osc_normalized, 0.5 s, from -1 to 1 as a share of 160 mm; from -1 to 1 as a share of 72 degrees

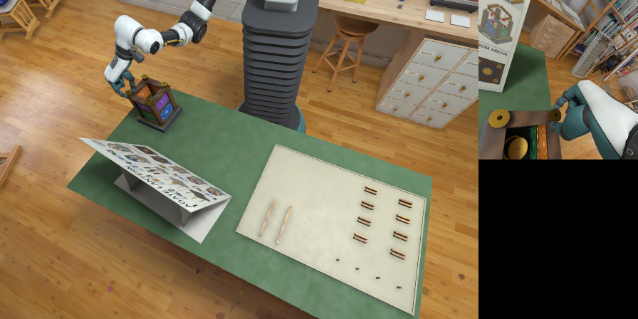R 569 -494 173, 1 0 -100, 73 -69 1, 10, tips 11 28 124, 19 61 126, 7 45 70, -10 41 62, -21 40 56. Base. Camera 1091 93 823, -45 -14 -88, -23 97 -4

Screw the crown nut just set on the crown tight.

[0.000, 0.000, 0.000, 0.000, 0.000, 0.000, 0.62, -0.035, -0.111, 0.021, 0.002, 0.109, 0.027, 0.000, 0.000, 0.000, 0.000, 0.000, 0.000, 0.000, 0.000, 0.000, 0.000, 0.000, 0.000]
